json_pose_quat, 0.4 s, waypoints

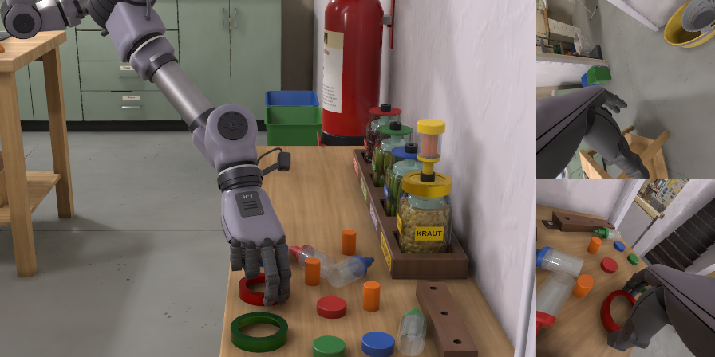R 69 -855 17, 0 0 -100, -14 -99 0, 68, tips 15 4 124, 24 87 125, 5 87 126, -11 41 66, -27 38 60. L 274 436 180, -48 48 -73, -87 -29 39, 96, tips 15 12 123, 26 -105 124, 5 -106 125, -16 -106 122, -40 -102 103. Base. Camera -376 -1706 507, 44 84 -33, 88 -47 0
{"right": {"position": [0.069, -0.855, 0.017], "rotation": [0.000, 0.998, -0.069, 0.000], "gripper": 0.068, "thumb": [0.015, 0.004, 0.124], "index": [0.024, 0.087, 0.125], "middle": [0.005, 0.087, 0.126], "ring": [-0.011, 0.041, 0.066], "little": [-0.027, 0.038, 0.060]}, "left": {"position": [0.274, 0.436, 0.180], "rotation": [0.030, -0.716, 0.596, 0.363], "gripper": 0.096, "thumb": [0.015, 0.012, 0.123], "index": [0.026, -0.105, 0.124], "middle": [0.005, -0.106, 0.125], "ring": [-0.016, -0.106, 0.122], "little": [-0.040, -0.102, 0.103]}, "base": [0.000, 0.000, 0.000]}

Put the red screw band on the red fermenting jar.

{"right": {"position": [0.070, -0.856, 0.029], "rotation": [0.000, 0.998, -0.069, 0.001], "gripper": 0.052, "thumb": [0.017, 0.029, 0.122], "index": [0.023, 0.077, 0.126], "middle": [0.005, 0.078, 0.124], "ring": [-0.011, 0.041, 0.061], "little": [-0.027, 0.038, 0.056]}}
